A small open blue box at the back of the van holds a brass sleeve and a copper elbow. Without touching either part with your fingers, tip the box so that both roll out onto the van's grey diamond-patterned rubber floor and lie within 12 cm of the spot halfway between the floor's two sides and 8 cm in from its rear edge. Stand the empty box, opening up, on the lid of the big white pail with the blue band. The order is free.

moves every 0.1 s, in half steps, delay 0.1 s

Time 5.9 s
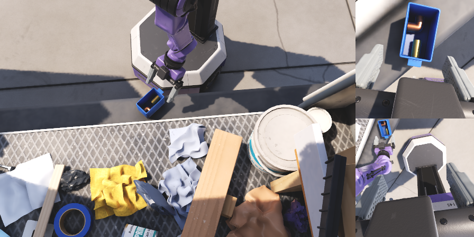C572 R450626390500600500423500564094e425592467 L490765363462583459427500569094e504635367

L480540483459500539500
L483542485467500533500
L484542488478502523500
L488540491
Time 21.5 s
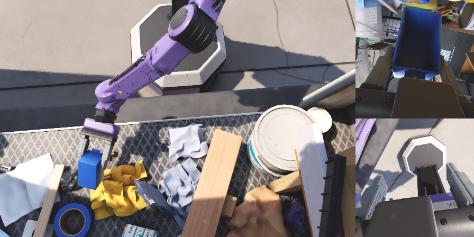C572 R450626390500600500423500564094e425592467 L444731289481520404598497480060e515662360

L514560470510480502500
L508552485
L504538501
L501528513
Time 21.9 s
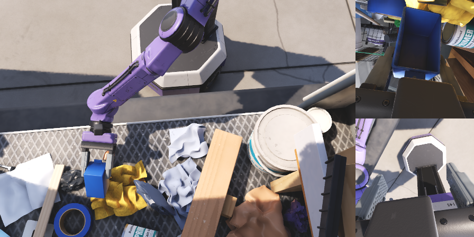C572 R450626390500600500423500564094e425592467 L446741284492526404600500492060e509673367

L499518522
L499508527
L498504531
L500500533
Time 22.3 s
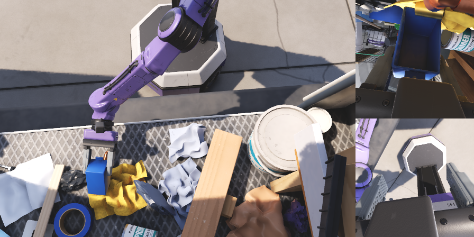C572 R450626390500600500423500564094e425592467 L446744287492526404600500492060e508675368

L500500533
L499500535
L498500534
L498498532
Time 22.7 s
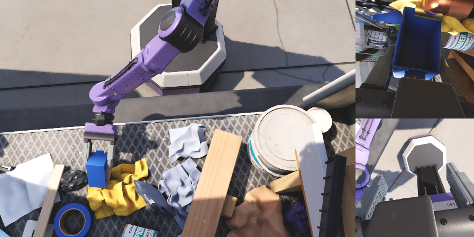C572 R450626390500600500423500564094e425592467 L446744292492526404600500492060e508673367

L498498532
L498500532
L498500532
L498498531
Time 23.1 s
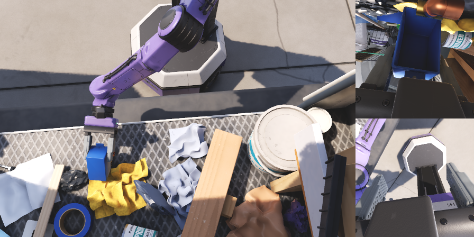C572 R450626390500600500423500564094e425592467 L446744298492526404600500492060e508671366

L498498526
L499494520
L501480511
L503462503
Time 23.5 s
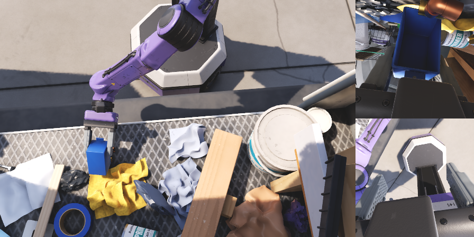C572 R450626390500600500423500564094e425592467 L445743302492526404600500492060e508670366

L505440497
L505428495
L505434497
L505450497
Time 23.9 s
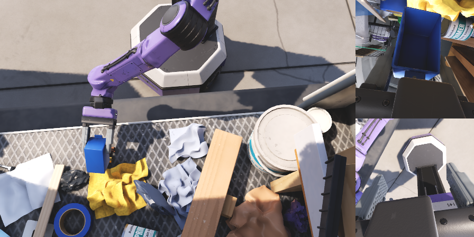C572 R450626390500600500423500564094e425592467 L446734302492526404600500492060e510663363

L502470499
hold
hold
hold
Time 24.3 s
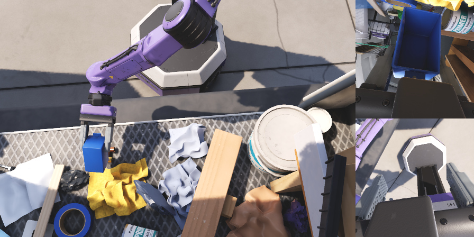C572 R450626390500600500423500564094e425592467 L446729301492526404600500492060e512658361

hold
L500484500503500497500
L504464501506502493500
L510436502514506485500
L523416506520510476500
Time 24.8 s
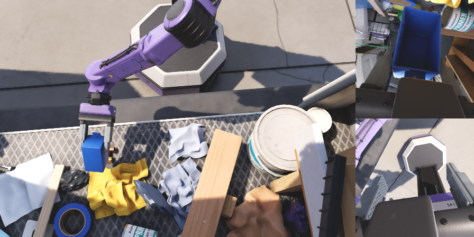C572 R450626390500600500423500564094e425592467 L447726301492528404600498491060e512656361

L549400510532516463500
L579394516541520451500
L610402522550524442500
L633418527553528437500
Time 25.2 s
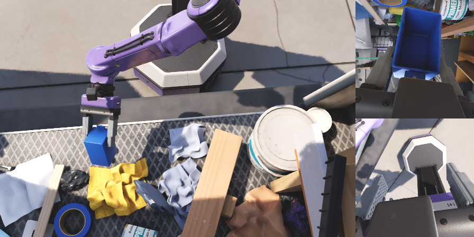C572 R450626390500600500423500564094e425592467 L455711303492546412596479481060e525640356

L651440530555528436500
L662458528558530434500
L670474528558528434500
L675482527558528434500
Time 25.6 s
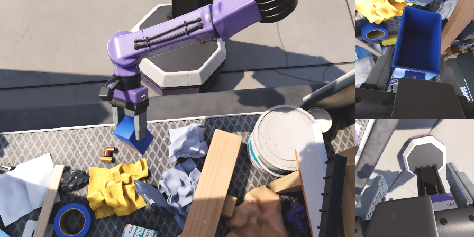C572 R450626390500600500423500564094e425592467 L479701307501572431579457457060e550626357

L677490526557528436500
L679494525558528434500
L682500523558528434500
L682502521556528434500
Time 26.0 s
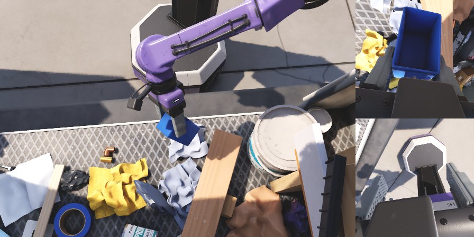C572 R450626390500600500423500564094e425592467 L508699311521586454553451431060e569623363

L683504517556528434500
L684506515556526434500
L685508511556526432500
L686510508556526432500
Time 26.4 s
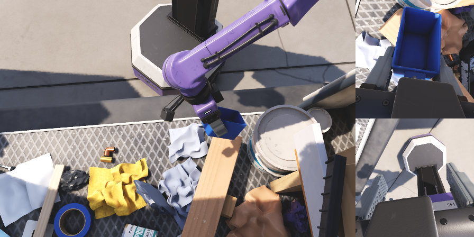C572 R450626390500600500423500564094e425592467 L537700314546585476524461411060e576620368

L682514505556528432500e475476500
L675520501553526435500
L655530500545522443500
L629540497536518455500
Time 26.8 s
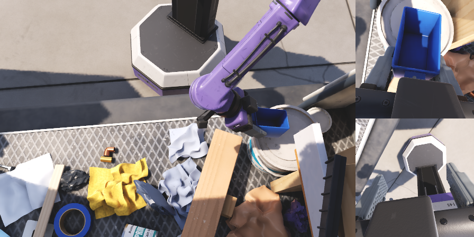C572 R450626390500600500423500564094e425592467 L565703315572569491500487401060e574616369

L592550496521512472500
L559556496
L531550500503502495500
L515536500
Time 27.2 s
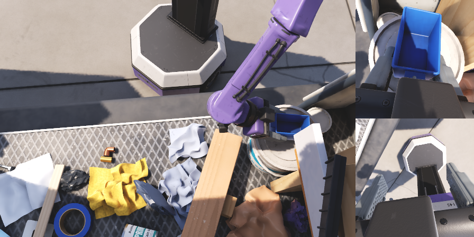C572 R450626390500600500423500564094e425592467 L580712315581558494493500400060e571619366

L504520501
hold
hold
hold
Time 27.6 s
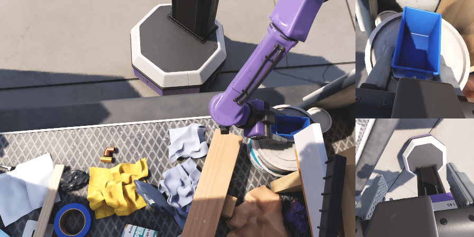C572 R450625390500600500423500564094e425592467 L581715315581558494493500400060e571622364

hold
L500502498
hold
hold
hold
L500500500
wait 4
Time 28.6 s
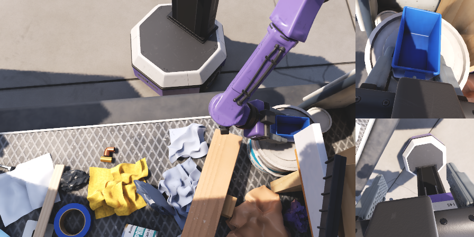C572 R450626390500600500423500564094e425592467 L581715315581558494493500400060e571622364

hold
hold
hold
L500500500500500500534
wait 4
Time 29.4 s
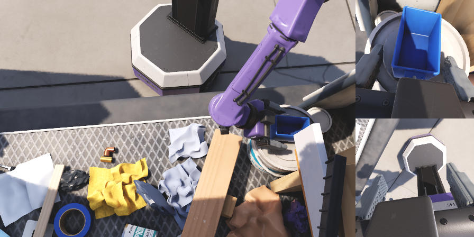C572 R450626390500600500423500564094e425592467 L581715315581558494493500400094e571622364

L493494502
L483486502
L464466503
L447444505
L433424506
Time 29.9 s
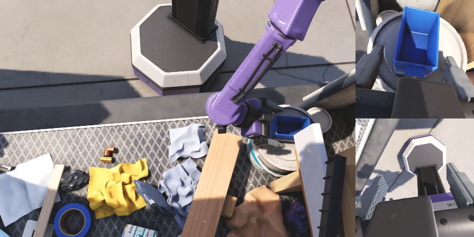C572 R450626390500600500423500564094e425592467 L578712315581558494493500400094e570621364

L424414508
L422412507
L426418506
L441434506
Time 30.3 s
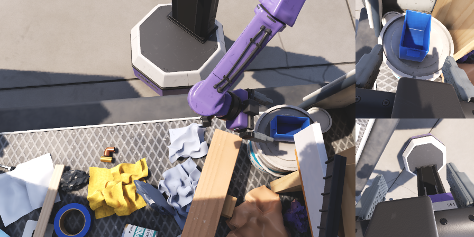C572 R450626390500600500423500564094e425592467 L566698316581558494493500400094e564613366

L456452503
L474472504
hold
hold
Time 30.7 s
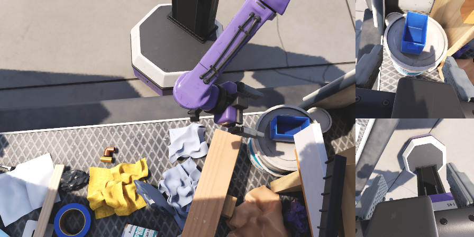C572 R450626390500600500423500564094e425592467 L558691316581558494493500400094e559608368

hold
hold
hold
hold
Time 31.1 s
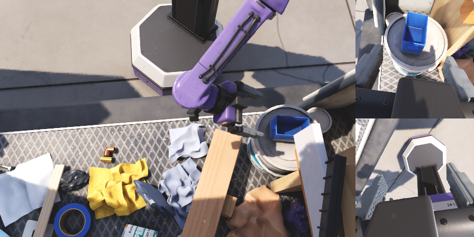C572 R450626390500600500423500564094e425592467 L558690316581558494493500400094e559608368

hold
hold
hold
hold
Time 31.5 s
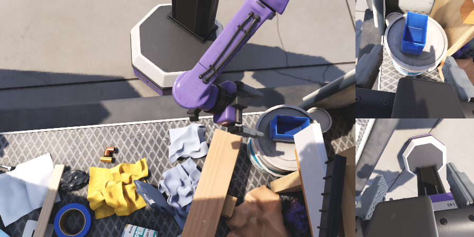C572 R450626390500600500423500564094e425592467 L558690316581558494493500400094e559608368

done
